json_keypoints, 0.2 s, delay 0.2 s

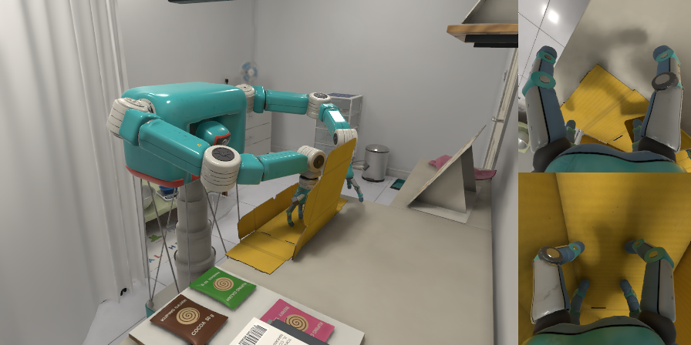R 477 20 815, 0 0 -100, -71 71 0, 75, tips 0 -45 123, 44 0 123, 0 44 123, -44 0 123. L 502 258 833, 1 3 -100, 99 -10 1, 126, tips 0 81 118, 81 0 119, 0 -81 118, -79 0 119. Base. Camera 857 -855 1327, -51 79 -34, 84 55 2
{"right": {"points": [476.8, 20.1, 935.2, 510.6, -13.5, 815.2, 443.2, 53.8, 815.2], "thumb": [0.0, -44.6, 123.0], "index": [44.3, 0.0, 123.1], "middle": [0.0, 44.1, 122.9], "ring": [-43.8, 0.0, 123.1]}, "left": {"points": [501.1, 254.7, 953.2, 574.9, 250.2, 833.8, 429.6, 265.5, 832.8], "thumb": [0.0, 81.3, 118.0], "index": [80.7, 0.0, 118.5], "middle": [0.0, -80.9, 118.4], "ring": [-79.3, 0.0, 119.5]}, "base": [0.0, 0.0, 0.000]}

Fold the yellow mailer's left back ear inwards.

{"right": {"points": [477.2, 18.0, 925.1, 510.9, -15.5, 805.1, 443.7, 51.9, 805.1], "thumb": [0.0, -44.5, 123.0], "index": [37.0, 0.0, 123.8], "middle": [0.0, 44.4, 122.9], "ring": [-42.7, 0.0, 124.1]}, "left": {"points": [462.2, 201.7, 955.6, 531.3, 224.7, 835.4, 391.0, 183.8, 835.8], "thumb": [0.0, 81.8, 117.8], "index": [81.2, 0.0, 118.6], "middle": [0.0, -81.2, 118.2], "ring": [-81.3, 0.0, 117.5]}}
